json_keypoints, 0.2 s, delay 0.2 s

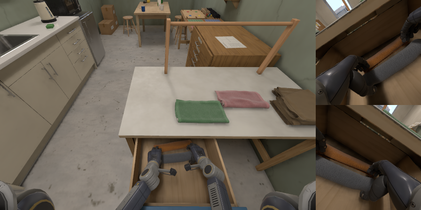R 398 -197 628, 17 15 -97, 98 1 18, 62, tips 15 8 124, 21 85 125, 4 86 125, -12 86 121, -28 88 109. L 376 -12 627, 17 -16 -97, -99 0 -17, 62, tips 15 -8 124, 21 -85 125, 4 -85 125, -12 -86 122, -27 -88 109. Base. Head 0 48. Camera 110 -1 1415, 67 0 -74, 0 -100 0
{"right": {"points": [377.3, -215.5, 744.6, 357.6, -197.5, 620.6, 438.5, -196.9, 635.0], "thumb": [15.1, 8.3, 124.1], "index": [20.8, 84.9, 125.1], "middle": [3.8, 85.9, 125.1], "ring": [-12.4, 85.8, 121.4], "little": [-27.6, 88.4, 109.1]}, "left": {"points": [356.1, 6.9, 743.8, 335.4, -12.1, 620.1, 416.7, -12.1, 634.0], "thumb": [14.8, -7.9, 124.2], "index": [20.6, -85.3, 125.5], "middle": [3.9, -85.4, 125.2], "ring": [-12.5, -86.2, 121.6], "little": [-27.3, -88.1, 109.4]}, "base": [0.0, 0.0, 0.000], "head": [0.000, 0.838]}

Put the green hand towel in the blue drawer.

{"right": {"points": [376.7, -215.4, 761.9, 357.0, -197.3, 637.9, 437.8, -196.8, 652.3], "thumb": [15.4, 8.1, 123.9], "index": [20.9, 85.4, 125.9], "middle": [4.0, 86.6, 124.9], "ring": [-12.1, 86.3, 121.7], "little": [-27.5, 88.4, 109.1]}, "left": {"points": [356.5, 6.3, 761.3, 336.1, -12.5, 637.5, 417.4, -12.3, 651.6], "thumb": [14.6, -7.5, 123.8], "index": [21.2, -86.0, 125.0], "middle": [4.5, -86.1, 124.7], "ring": [-12.5, -86.3, 121.3], "little": [-28.0, -88.3, 109.4]}, "base": [0.1, 0.0, 0.000], "head": [0.001, 0.838]}
